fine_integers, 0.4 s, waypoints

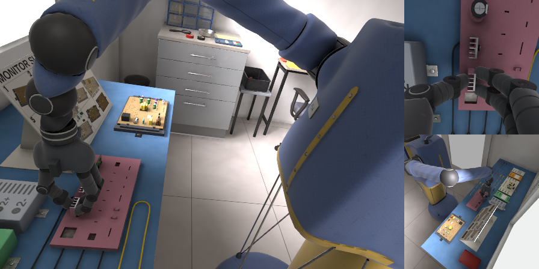R 678 202 50, -4 -1 -100, -99 -14 4, 6, tips 0 -15 176, 15 13 178, -15 14 178. Camera 427 577 531, 0 -84 -53, -98 -11 17
67842,20228,4981,23519,-20332,-397,586,0,-1495,17604,1517,1332,17778,-1517,1351,17761

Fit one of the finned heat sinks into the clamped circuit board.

67861,19686,8668,23519,-20336,-404,0,0,500,16623,1517,-256,17088,-1517,-237,17072
